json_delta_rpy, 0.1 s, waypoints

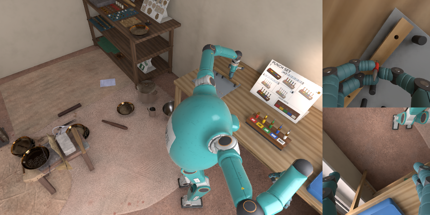R 277 -403 239, 0 0 -100, 0 100 0, 126, tips 0 -75 146, 12 74 147, -12 74 147. L 388 649 42, 2 5 -100, -40 -91 -6, 0, tips 0 10 129, 12 -10 131, -12 -3 127. Base. Camera -325 -768 1306, 5 66 -75, 100 -8 0

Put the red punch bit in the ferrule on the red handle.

{"right": {"position": {"x": -0.8, "y": 0.4, "z": 0.4}}, "left": {"position": {"x": 0.0, "y": 0.1, "z": 8.0}, "rotation": {"roll": 0.0, "pitch": 0.1, "yaw": 0.5}, "grip": 0.01, "thumb": {"thumb_x": 0.0, "thumb_y": -6.6, "thumb_z": -4.6}, "index": {"index_x": 0.0, "index_y": 8.5, "index_z": -4.0}, "middle": {"middle_x": 0.0, "middle_y": 1.9, "middle_z": 0.0}}, "base": {"forward": 0.2, "left": 0.6, "turn_left": 0.0}}
